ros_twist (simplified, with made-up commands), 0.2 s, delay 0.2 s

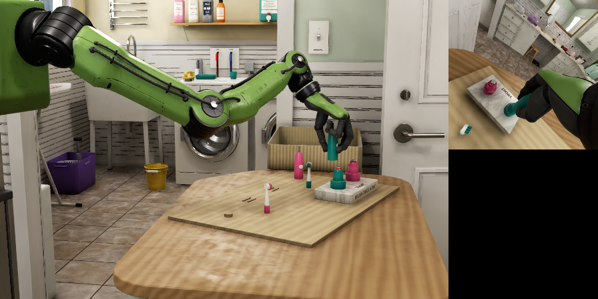R 544 -589 996, -3 -2 -100, 21 -98 1, 17, tips 15 30 124, 23 61 125, 7 63 125, -10 43 56. Base. Camera -915 -1159 1292, 84 51 -19, 52 -86 -1

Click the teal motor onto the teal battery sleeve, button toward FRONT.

twist: {linear: {x: -0.003, y: -0.007, z: -0.007}, angular: {x: 0.02, y: 0.00, z: -0.05}}
gripper: {position: 0.002}
thumb: {thumb_x: 0.000, thumb_y: 0.000, thumb_z: 0.000}
index: {index_x: 0.000, index_y: 0.000, index_z: 0.000}
middle: {middle_x: 0.000, middle_y: 0.000, middle_z: 0.000}
ring: {ring_x: 0.000, ring_y: 0.000, ring_z: 0.000}
cmd_vel: {linear: {x: 0.000, y: 0.000}, angular: {z: 0.00}}
